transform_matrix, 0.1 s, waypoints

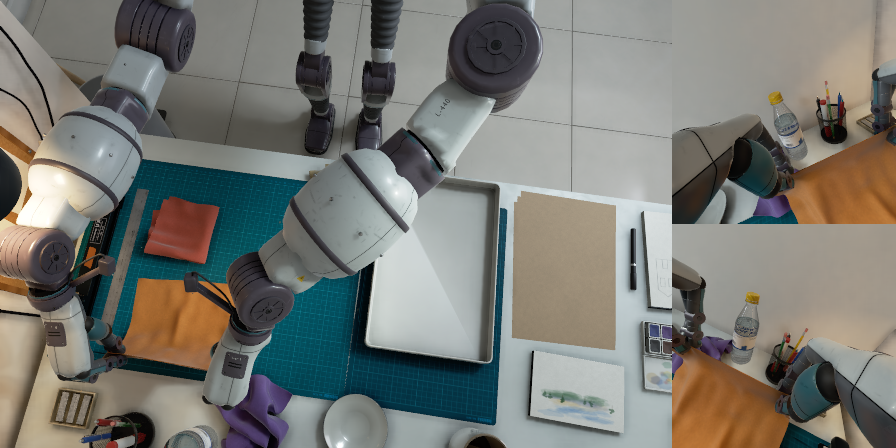R 945 -309 118, 7 21 -98, 100 3 8, 0, tips 21 48 154, 31 64 155, 6 60 154. L 952 -107 130, 7 -21 -98, -100 1 -7, 0, tips 23 -47 154, 31 -63 155, 6 -59 154. Base. Camera 924 78 1038, -29 -3 -96, -14 99 1
right matrix: -0.045 0.997 0.067 0.945 0.977 0.030 0.210 -0.309 0.207 0.075 -0.975 0.118; gripper: 0.000; thumb: 0.021 0.048 0.154; index: 0.031 0.064 0.155; middle: 0.006 0.060 0.154
left matrix: -0.025 -0.998 0.066 0.952 -0.978 0.011 -0.207 -0.107 0.205 -0.069 -0.976 0.130; gripper: 0.000; thumb: 0.023 -0.047 0.154; index: 0.031 -0.063 0.155; middle: 0.006 -0.059 0.154
base: 0.000 0.000 0.000

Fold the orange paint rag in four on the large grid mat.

right matrix: -0.045 0.996 0.073 0.948 0.978 0.029 0.208 -0.311 0.205 0.081 -0.975 0.115; thumb: 0.023 0.066 0.148; index: 0.029 0.051 0.151; middle: 0.006 0.056 0.152
left matrix: -0.025 -0.997 0.071 0.955 -0.979 0.010 -0.204 -0.106 0.202 -0.074 -0.976 0.127; thumb: 0.022 -0.062 0.150; index: 0.029 -0.053 0.152; middle: 0.006 -0.057 0.153
